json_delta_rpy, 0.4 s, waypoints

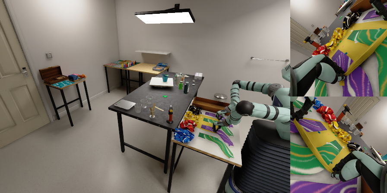R 449 -101 798, 2 0 -100, 100 6 2, 0, tips 13 29 105, 18 40 105, 4 41 105. L 468 101 799, 3 0 -100, -99 12 -3, 0, tips 12 -32 105, 18 -41 105, 4 -38 106. Base. Camera 573 1228 1615, 42 -79 -45, -88 -47 0

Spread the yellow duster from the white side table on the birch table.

{"right": {"position": {"x": -3.2, "y": -1.7, "z": 10.7}, "rotation": {"roll": -0.1, "pitch": -0.6, "yaw": 0.0}, "grip": 0.01, "thumb": {"thumb_x": 3.7, "thumb_y": 30.5, "thumb_z": -14.6}, "index": {"index_x": -2.5, "index_y": -17.3, "index_z": -9.4}, "middle": {"middle_x": 0.3, "middle_y": -9.6, "middle_z": -5.7}}, "left": {"position": {"x": -8.0, "y": 0.3, "z": 11.6}, "rotation": {"roll": 0.0, "pitch": -0.2, "yaw": 0.0}, "thumb": {"thumb_x": 3.5, "thumb_y": -29.8, "thumb_z": -14.7}, "index": {"index_x": -2.4, "index_y": 17.8, "index_z": -9.4}, "middle": {"middle_x": 1.3, "middle_y": 9.2, "middle_z": -6.3}}, "base": {"forward": -0.1, "left": 0.0, "turn_left": 0.0}}
